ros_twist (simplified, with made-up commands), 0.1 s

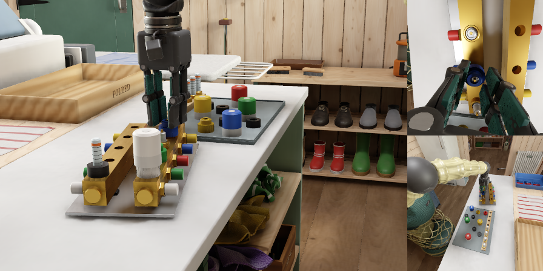R 694 165 94, -1 0 -100, 96 -29 -1, 28. Camera 471 1144 350, 15 -95 -28, -99 -15 -2

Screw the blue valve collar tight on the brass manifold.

twist: {linear: {x: 0.002, y: -0.003, z: 0.004}, angular: {x: 0.07, y: -0.01, z: 2.09}}
gripper: {position: 0.028}
